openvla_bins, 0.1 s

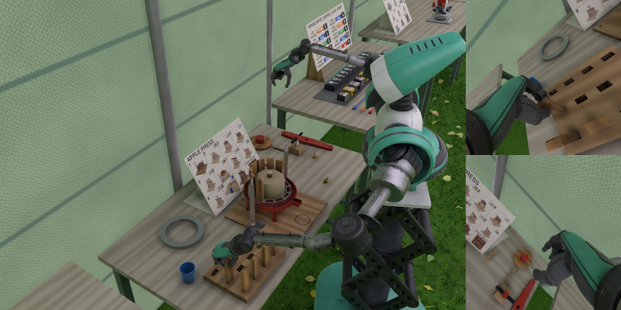R 233 -343 2089, 4 82 57, -93 -17 32, 27, tips 16 18 124, 15 77 125, 6 43 74, -10 40 66, -21 39 59. L -18 392 1549, 4 82 56, 82 30 -49, 9, tips 15 -33 124, 24 -58 125, 6 -58 125, -10 -40 63, -21 -39 57. Base. Camera 1309, -4 -82 -57

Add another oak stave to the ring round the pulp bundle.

128 128 128 128 128 128 72 128 128 128 128 128 128 128 128 128 128 128 128 128 128 128 128 127 128 128 128 128 0 128 128 128 128 129 128 128 129 128 128 128 128 128 128 127 128 128 128
